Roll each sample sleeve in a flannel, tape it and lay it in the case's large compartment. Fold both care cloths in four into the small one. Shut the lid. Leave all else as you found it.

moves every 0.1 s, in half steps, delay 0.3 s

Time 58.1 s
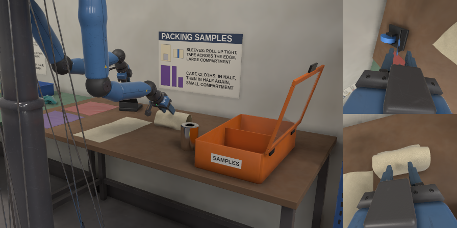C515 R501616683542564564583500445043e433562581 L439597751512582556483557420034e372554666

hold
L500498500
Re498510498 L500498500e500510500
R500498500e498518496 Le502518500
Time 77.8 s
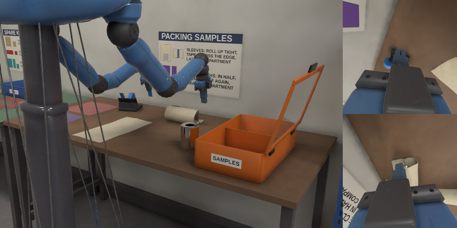C515 R547608698512598517446521419000e498572624 L471604759513584553481554418002e412579672

R477496523 L541496416525514490500
R477494523 L541496420525516490500
R477496523 L541498426525516490500
R477498523 L542500431525516490500
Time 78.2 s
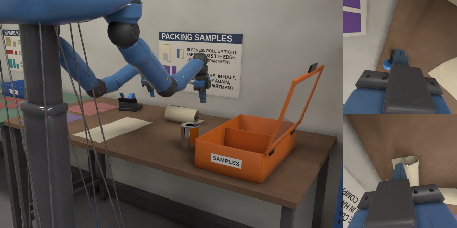C515 R545608700511598517446521419000e497571625 L475604751517579559479561424002e410584665

R476498525 L544500437525516490500
R476496525 L544500441525514488500
R479496523 L546498445525514488500
R477496523 L547500449525516490500
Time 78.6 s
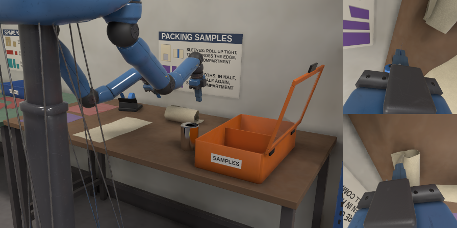C515 R540607705511598517446521419000e495570628 L484603734531565569476576439002e404592651

R477496523 L549500455525516490500
R479498523 L549502461523514489500
R479498523 L548506465517508491500
R477496523 L548510469510504495500
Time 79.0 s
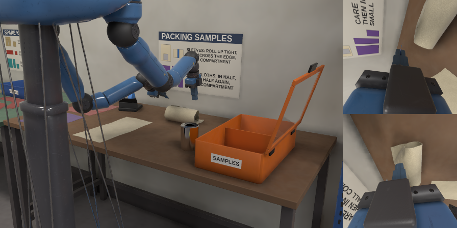C515 R535607710512598517446521419000e493567631 L494603722544548576478588458002e400596642

R477496523 L548514471508502497500
R477496523 L546518475506500494500
R479496523 L544522477506500494500
R479496521 L539520480506500494500
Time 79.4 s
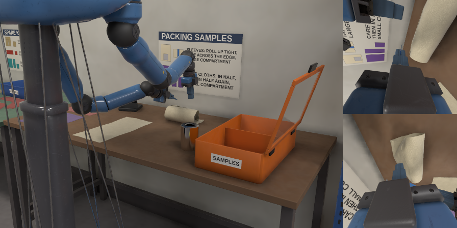C515 R530606716512598517446521419000e491565634 L505604714552535578481594471002e401596639

R485498513 L525512490
L508504497502500500500
hold
hold
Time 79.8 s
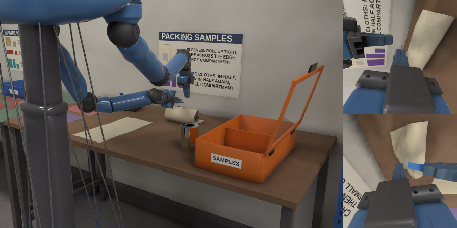C515 R525605721512598517446521419000e489561638 L515609709553528580485596476002e407593639

hold
hold
R502500500
R502498498
hold
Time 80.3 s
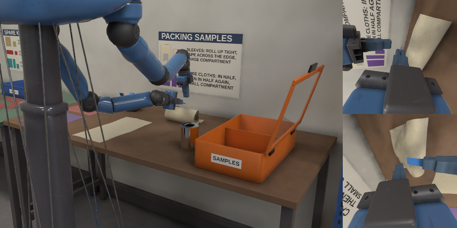C515 R524606721512598517446521419000e488561638 L516610708553528580485596477002e408593638

hold
R500500500
hold
R500506502 L502502502
R498518504498500502500 L504510506502500498500
R496526504496500502500 L505514510504500496500
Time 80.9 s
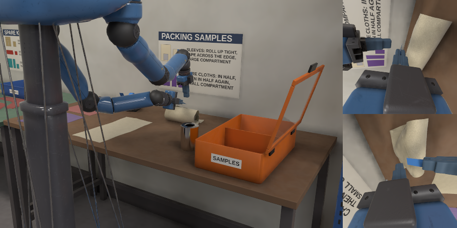C515 R525606721511598517446521419000e489561638 L516610708553528580485596477002e408593638

R498528504496500502500 L505516512504500496500
R498528504496500504500 L505516512504500498500
R496524500 L503516512504500498500
R496522498498500502500 L503512508
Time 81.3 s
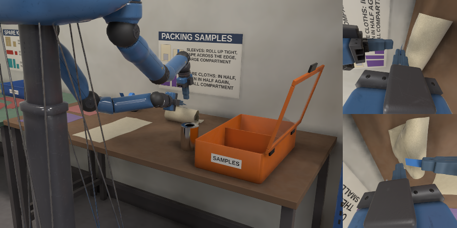C515 R524609722511598516445519418000e489560639 L517612710553526581486597478002e409592639

R496524496
R496520496 L500500502
R496520494
R496516494
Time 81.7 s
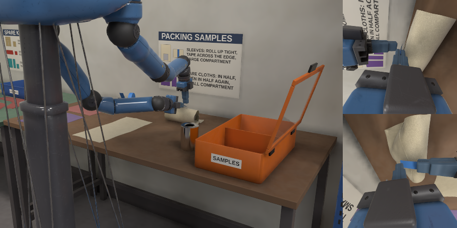C515 R524615722509599513445515418000e489558640 L518615712554523581487597481002e411591640

R496514496
R498510498
R498506498
hold
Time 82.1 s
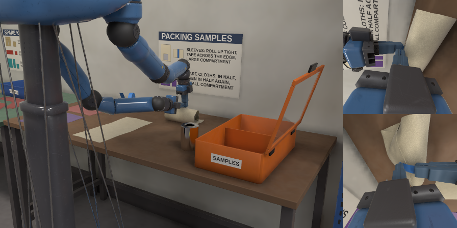C515 R523620721508599513445515418000e489559639 L518615713554523581487597481002e411591640

R498504498
hold
hold
hold
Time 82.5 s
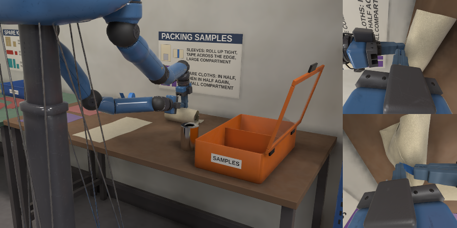C515 R523621721509599513445516418000e488560639 L518615713554523581487597481002e411591640

hold
L500498498
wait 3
R504492504
R507478510
R507470510
R506468506
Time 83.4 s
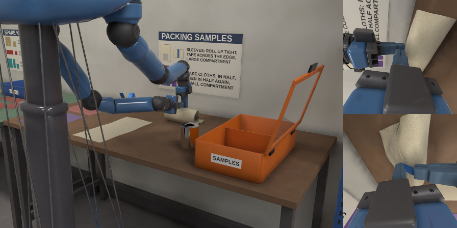C515 R523621721509599513445515418000e488560639 L518615713554523581487597481002e411591640

R502470504 L498500496
R500474502 L496500494
R500484500 L495498492
L493498490
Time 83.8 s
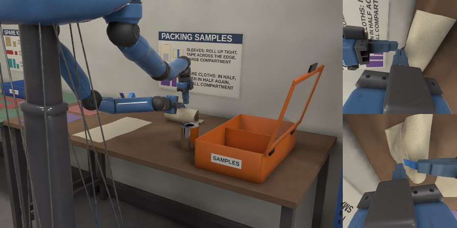C515 R524614723508599513445515418000e489556641 L518615713554523581487597481002e411591640

L489500485
R500500500 L489498485
L495498490
hold
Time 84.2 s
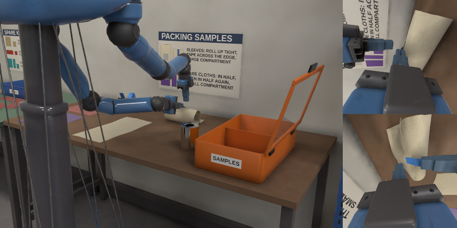C515 R524612723508599513445515418000e490556641 L517615710554523581487597481002e410592639

hold
hold
hold
hold
L496500496
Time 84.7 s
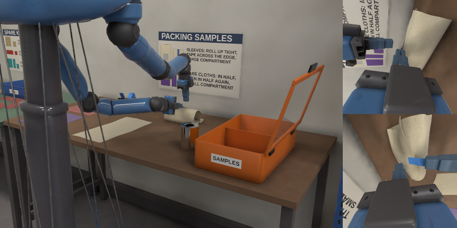C515 R525612723508599513445515418000e490556641 L516615709554523581487597481002e408593638

L493500492
L493502488
L493502490502500498500
L493500490
L493500490
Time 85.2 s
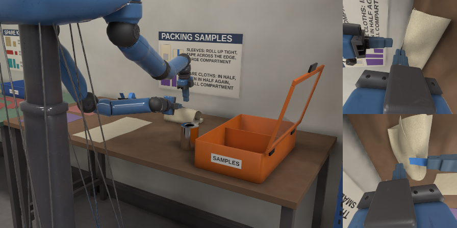C515 R525612723508599513445515418000e490556641 L515615708554523581487597481002e407594638

L493502490
L495502490
L496500494
hold
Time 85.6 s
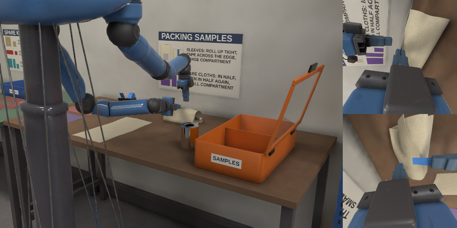C515 R524612723508599513445515418000e490556641 L513616705554522581488598482002e405595637

hold
R508498470
R514498441
R509500428
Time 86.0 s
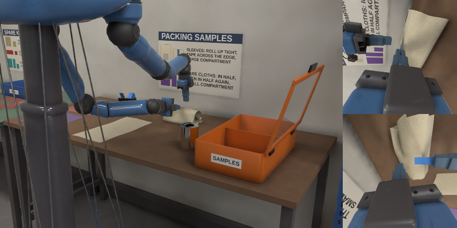C515 R524612723508599513445515418000e490556641 L512616704554522581488598482002e404595636

R496500430
R482508429 L500498498
R470516428
R468522436
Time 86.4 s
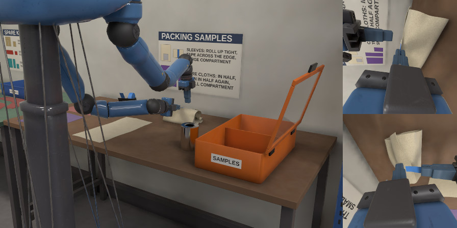C515 R526611711509599513445516418000e489567633 L512616704554522581488598482002e404595636

R473526450
R486528473
R496528494
R504524506
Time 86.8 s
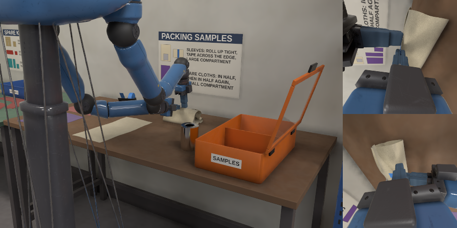C515 R520615696509599513445516418000e484581621 L512616704554522581488598482002e404595636

R504522506
R504520504
R504518502
R504518502
